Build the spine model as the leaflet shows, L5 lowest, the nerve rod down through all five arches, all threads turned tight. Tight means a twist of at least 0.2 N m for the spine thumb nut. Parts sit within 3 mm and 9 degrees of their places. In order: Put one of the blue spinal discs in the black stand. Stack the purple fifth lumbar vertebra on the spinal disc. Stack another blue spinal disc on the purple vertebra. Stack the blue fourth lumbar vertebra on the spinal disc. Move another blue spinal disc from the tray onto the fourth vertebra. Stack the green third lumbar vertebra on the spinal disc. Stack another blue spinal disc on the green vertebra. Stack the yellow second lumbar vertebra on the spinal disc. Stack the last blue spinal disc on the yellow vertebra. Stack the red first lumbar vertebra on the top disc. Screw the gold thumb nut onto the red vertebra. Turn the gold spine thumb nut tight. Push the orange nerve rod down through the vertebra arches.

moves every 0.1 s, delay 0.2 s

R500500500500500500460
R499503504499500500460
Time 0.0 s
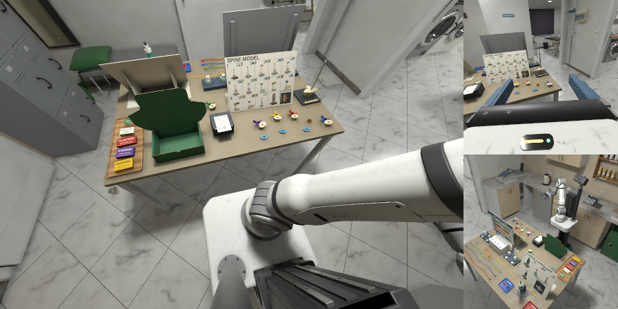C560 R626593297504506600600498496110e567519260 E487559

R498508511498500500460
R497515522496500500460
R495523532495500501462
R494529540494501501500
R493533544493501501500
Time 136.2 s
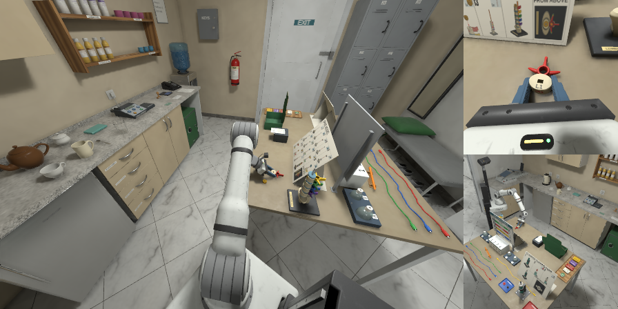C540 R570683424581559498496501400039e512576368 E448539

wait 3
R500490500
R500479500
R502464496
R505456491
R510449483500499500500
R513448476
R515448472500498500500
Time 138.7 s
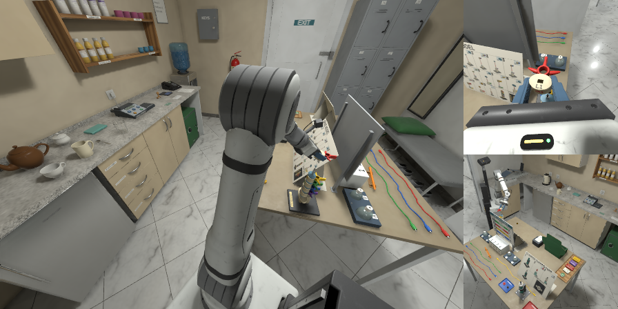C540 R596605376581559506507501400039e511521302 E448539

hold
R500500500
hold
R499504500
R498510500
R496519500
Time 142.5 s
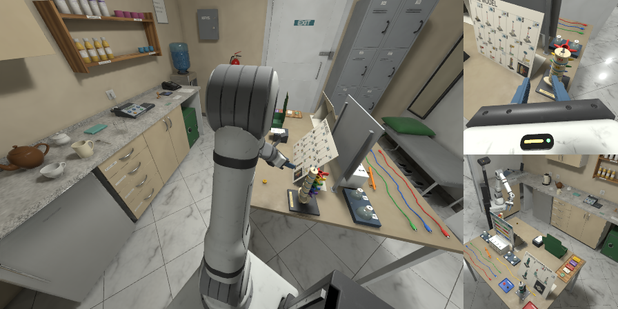C540 R569622382578559521530494405042e505522307 E448539

R495515551487465495500
R495519546486465495500
R495522541485465495500
R495525533484465494500
R494528528484466494500
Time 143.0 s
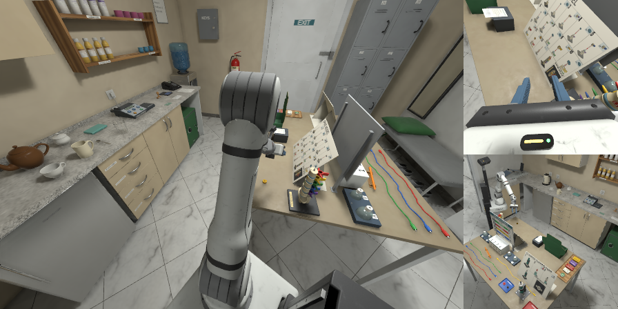C540 R564629411558562552579470447042e510527318 E448539

R494530521484466494500
R494530516484466494500
R494531509483467494500
R493531505483467494500
R492530500483467494500
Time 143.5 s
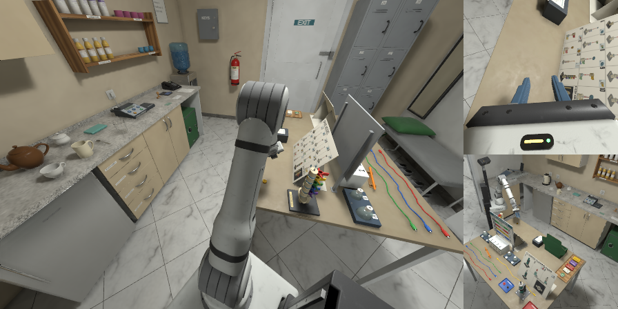C540 R561641423535572560589455503042e518533328 E448539

R491529496483467494500
R491528492483467494500
R491527489483468494500
R491525486483468495500
R491523484483467495500
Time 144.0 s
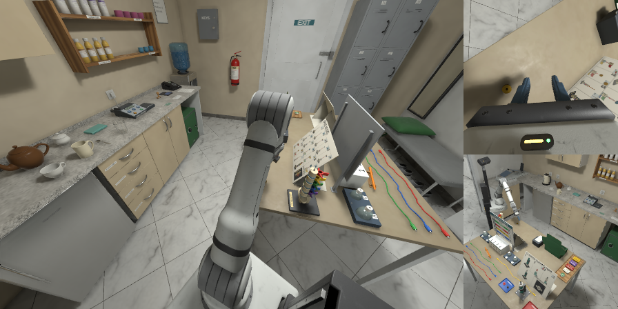C540 R557658423509588547560458568042e524541336 E448539

R491520483483467495500
R491518482483467495500
R492514481483468495500
R494512481484469495500
R496508485487475497500
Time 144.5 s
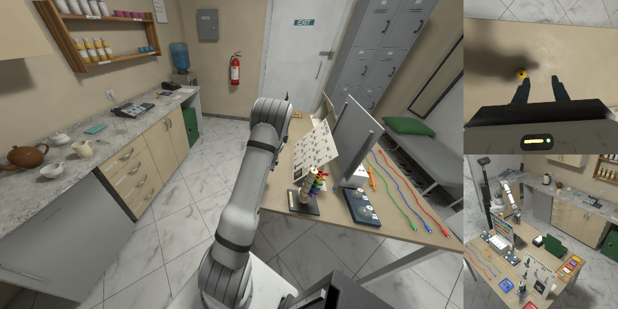C540 R553669415498598521508480598042e526547343 E448539

R498505489490483498500
R500501494495491499500
R500500498
hold
hold
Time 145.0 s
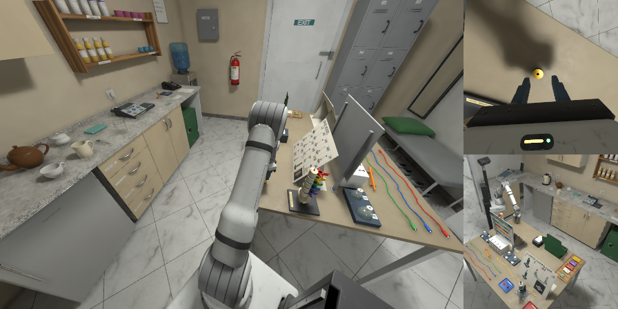C540 R551673408500600500471499596042e525550346 E448539

R500506499500500500500
R501512498500499500500
R501518497
R501518497500499499500
R501517498500499499500
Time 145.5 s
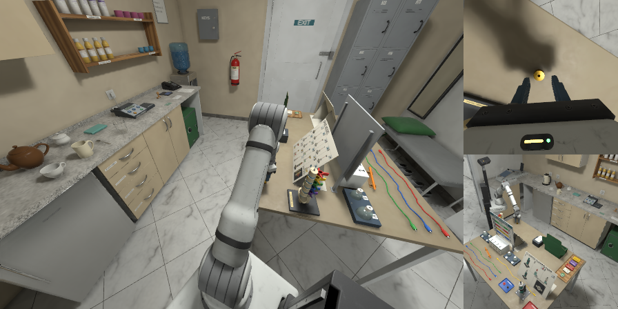C540 R551676407500600500468500595042e526551347 E448539

R500514499
R500512500
R500510500
hold
hold
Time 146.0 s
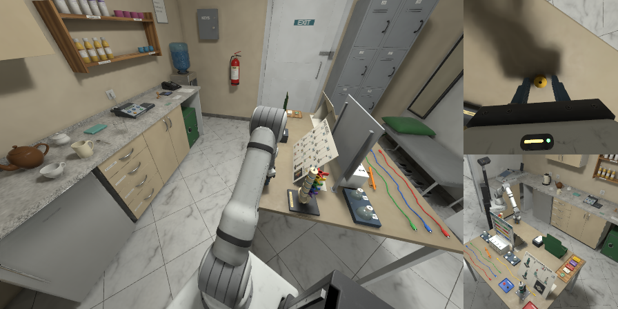C540 R551684407500600500468500595042e527555350 E448539

R500500500
R500500499500500500460
R500500500500500500460
R500499500500500500460
R500500500500500500461
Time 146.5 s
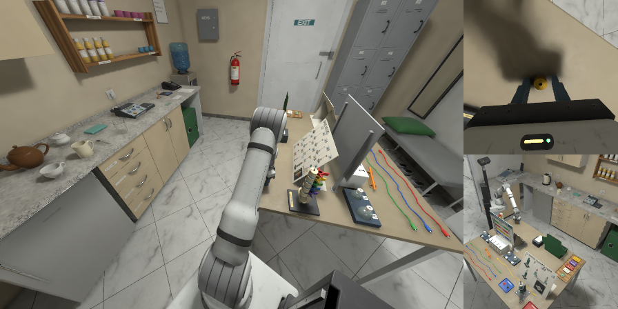C540 R552685407500600500468500595042e528556351 E448539

hold
hold
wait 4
R500492500500497500500
R500483500500494500500
R501473499500489500500
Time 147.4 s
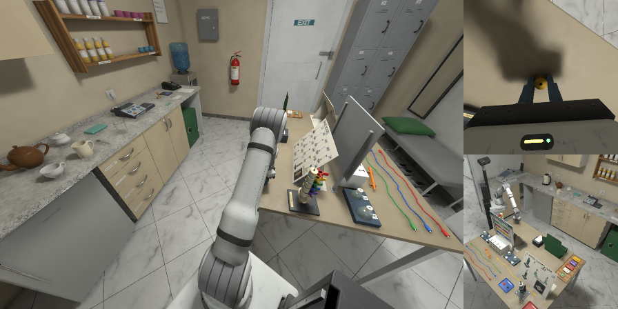C540 R552685407500600500468500595024e528556351 E448539

R502468498499485500500
R505467497499481500500
R507468495500476500500
R509469493500471500500
R510469491500467500500
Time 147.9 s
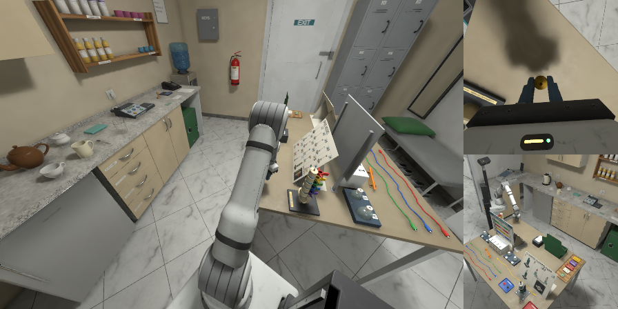C540 R552672406501600500449501586024e526549345 E448539

R511468490499463500500
R513466489499459500500
R514464489500456500500
R515463488500455500500
R515464488499455500500
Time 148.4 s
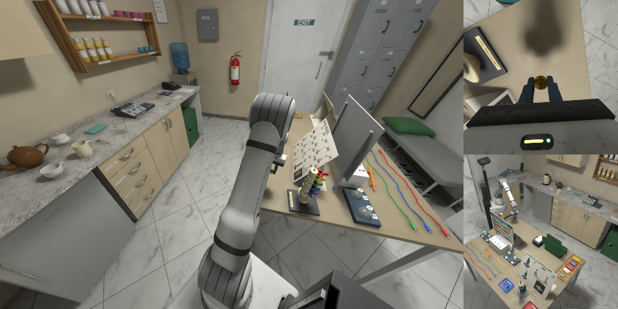C540 R558656402500600500409500542024e525541336 E448539

R515464488499455499500
R516466488500454499500
R516466487500454500500
R516468487499454500500
R516469487499455500500
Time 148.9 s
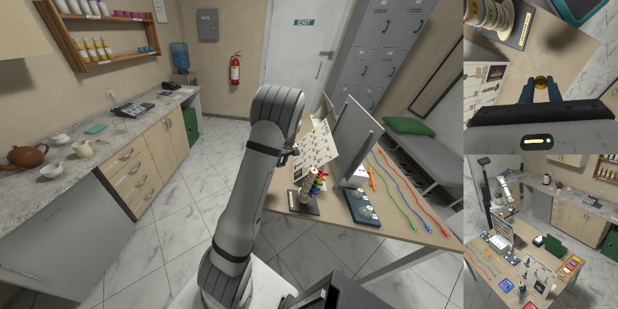C540 R565638396501600500406501465024e524534325 E448539

R516471487500455500500
R516471486500455500500
R517472486500455500500
R517474487500457499500
R519478485499461499500
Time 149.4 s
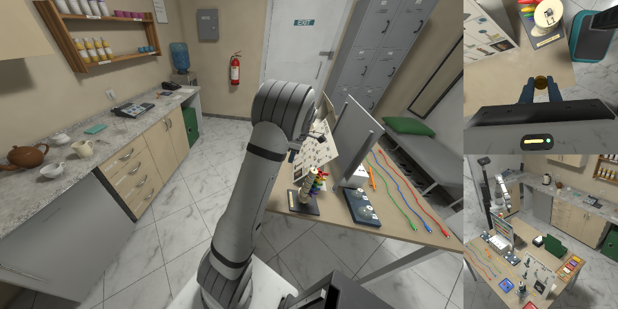C540 R573623389500600500459500409024e524530318 E448539

R521482483499465500500
R524486480500470500500
R525490480500475500500
R523493480500480500500
R521496483499484500500
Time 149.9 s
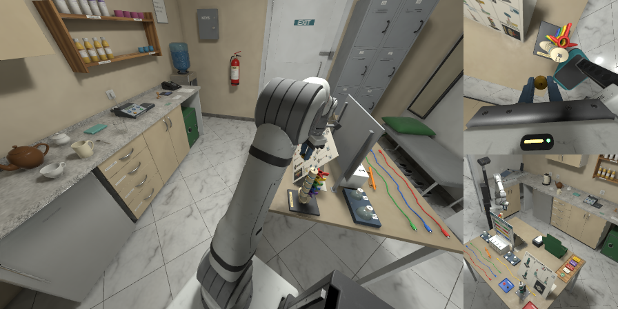C540 R583612381500600500523500403024e526528312 E448539

R516498487500488499500
R511498492500492499500
R505499496500496500500
hold
R500500500
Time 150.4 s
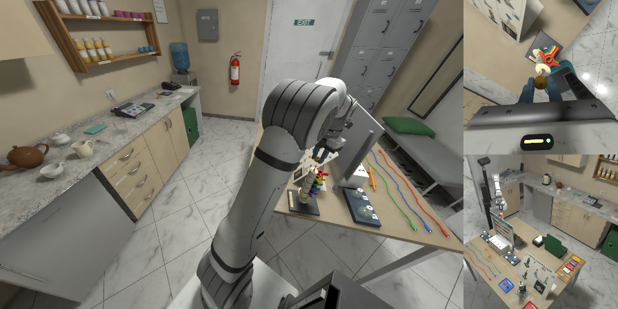C540 R593610373500600500548500412024e529528310 E448539

hold
hold
hold
R500507499
R500515499
